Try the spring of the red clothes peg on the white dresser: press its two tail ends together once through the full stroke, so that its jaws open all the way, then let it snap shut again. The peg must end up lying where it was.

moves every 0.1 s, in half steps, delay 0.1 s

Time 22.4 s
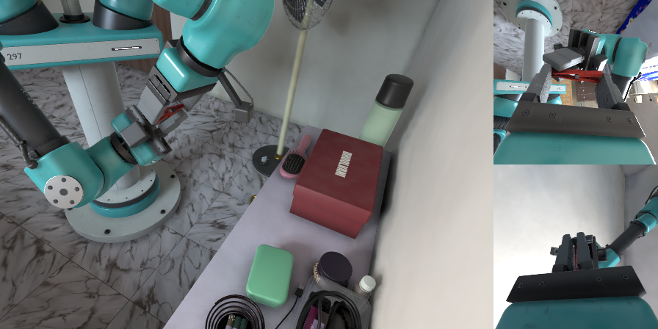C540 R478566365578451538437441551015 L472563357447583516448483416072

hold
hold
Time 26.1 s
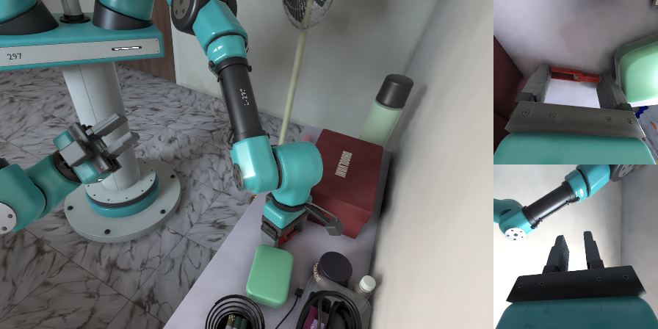C540 R455572358578451538437441551028 L532632345505600494425499434078

hold
hold
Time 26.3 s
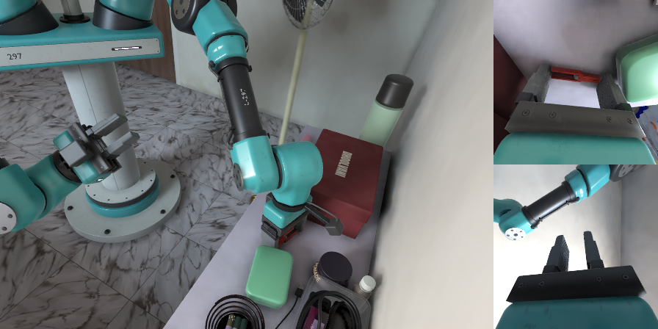C540 R455572358578451538437441551028 L532632345505600494425499434078

L500496500
L499488501
L494470506
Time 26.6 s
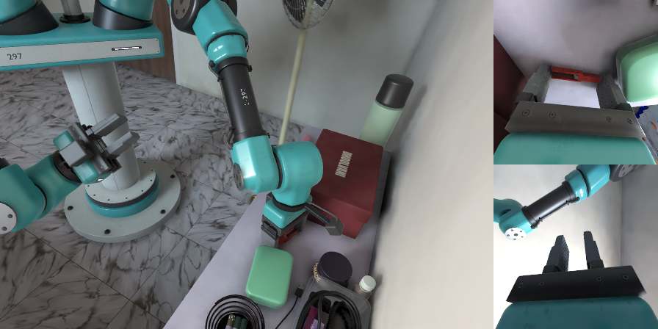C540 R455572358578451538437441551028 L532632345505600494425499434078

L486450514
L479432524
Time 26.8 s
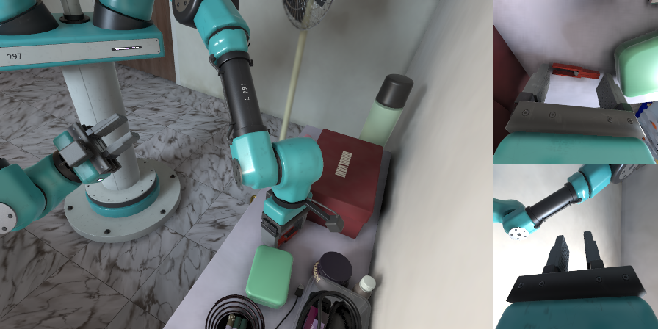C540 R455572358578451538437441551028 L531628346505600494425499434078

L471420531
L466418531
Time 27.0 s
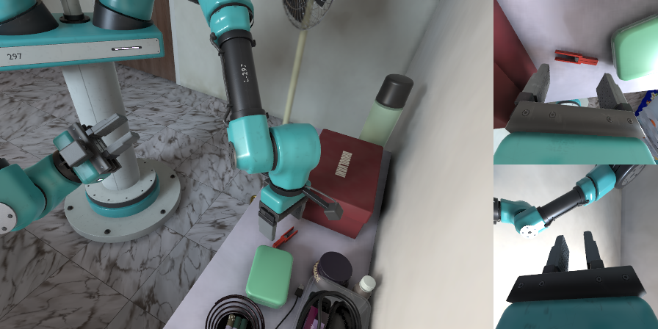C540 R455572358578451538437441551028 L529620349505600494425499434078

L459426524
L463444517
